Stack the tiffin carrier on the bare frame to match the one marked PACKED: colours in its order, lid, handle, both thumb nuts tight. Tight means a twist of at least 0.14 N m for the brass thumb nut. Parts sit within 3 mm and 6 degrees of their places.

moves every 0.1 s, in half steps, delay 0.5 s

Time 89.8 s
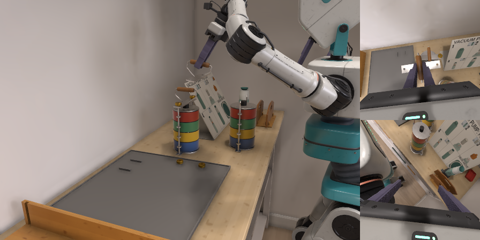C517 R645539592461592502469485594128e702528637 L520528540454587518538501592017e545499461

L600522534498502492500e534474540
L594532531498500492500
L583546527498500492500
L561562522498502494500
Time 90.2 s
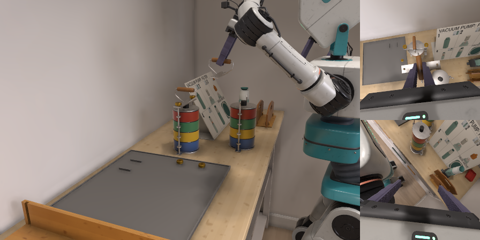C517 R645539592461592502469485594128e702528637 L542528550462591515539501592017e552490472

L541572512
L520562505
L508544502
L502524500
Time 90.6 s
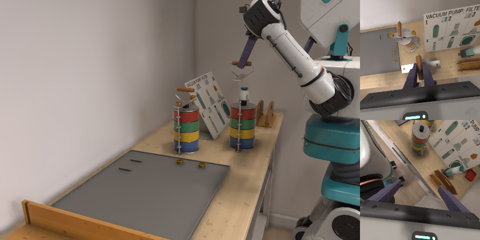C517 R646539592461592502469485594128e702528637 L561533557466593514539501592017e557486479

hold
hold
hold
hold
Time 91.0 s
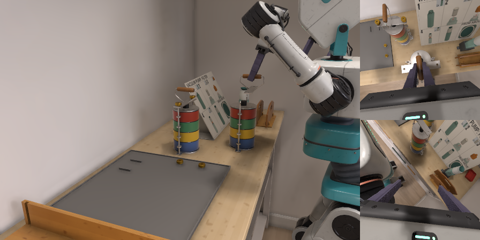C517 R645539592461592502469485594128e702528637 L571548560469594513540500592017e556489485

L488498505
L475498511500500502500
L469500510
L473502510502500502500
L481508509
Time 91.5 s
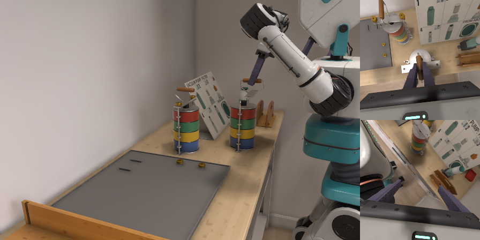C517 R645539592461592502469485594128e702528637 L572550560469594513540500592017e556489485

L490514503500500502500
L494516502
L498516500
L502518500
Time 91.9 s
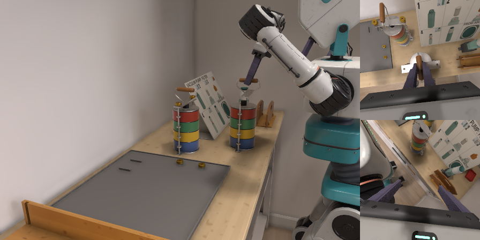C517 R645539592461592502469485594128e702528637 L567550562469594513540501592017e555490486

L502518500
L500516500
L500514500
hold
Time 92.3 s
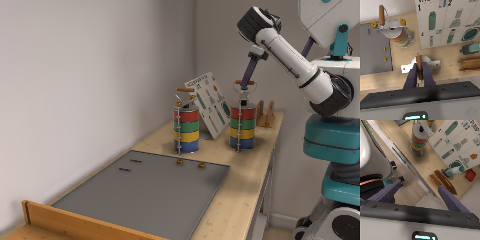C517 R646539592461592502469485594128e702528637 L564553563467594513540501592017e554492486

hold
L500502500500500500525
hold
hold
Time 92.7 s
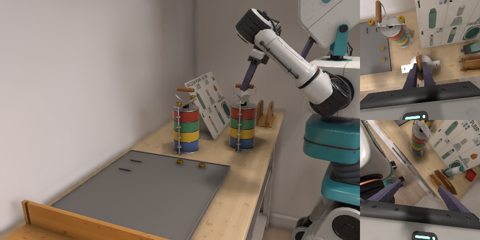C517 R646539592461592502469485594128e702528637 L564557563467594514540501592017e553493487

hold
hold
hold
hold
hold
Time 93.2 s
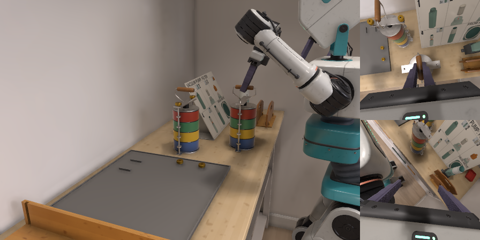C517 R646539592461592502469485594128e702528637 L564558563467594514540501592036e553493487

L500476500
L500450498
L496424496500498500500
L489414489500496498500
L462440468500486492500e500488464
L435476442499476486500
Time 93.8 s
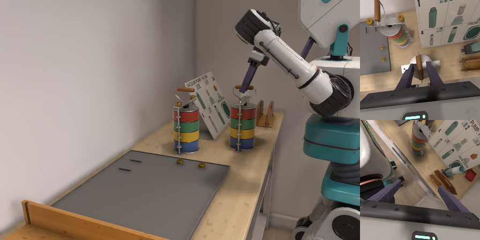C517 R645539592461592502469485594128e702528637 L564556563467594514540501592042e553492486

L426506430499474484500
L428526428499472484500
L436546430497474486500
L444562435497476488500
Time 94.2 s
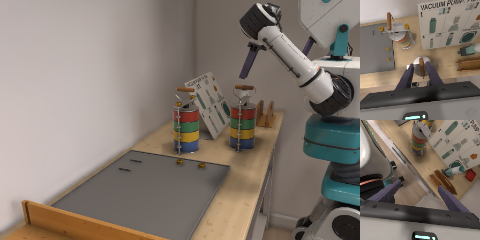C517 R646539592461592502469485594128e702528637 L561541559469594512535499594042e555489482

L448570437499478488500
L449570439499478488500
L451572439499478488500
L453574441499480490500e485544447
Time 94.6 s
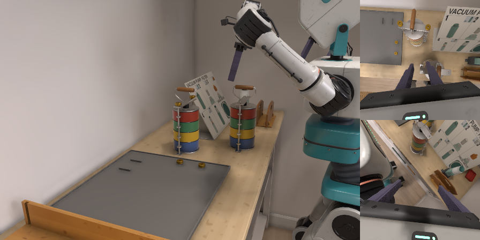C517 R645539592461592502469485594128e702528637 L547544546478597507518497598042e549493471

L455578443499482490500e491540449
L457580443499484490503
L459582444498486492500
L463584446498488494500
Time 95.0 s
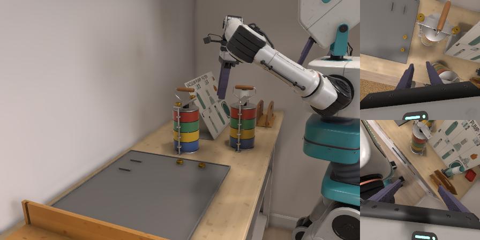C517 R646539592461592502469485594128e702528637 L534561530488599503498497600042e541506454

L467584450498490496500
L469586454500492496500
L476586465500492496500
L483584475
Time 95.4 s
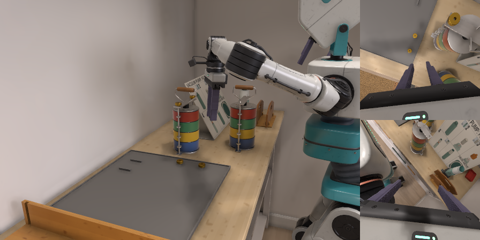C517 R645539592461592502469485594128e702528637 L524579517496600501485498599042e539516443

L491566487500498500500e498516496
L498546496
L500522500
hold
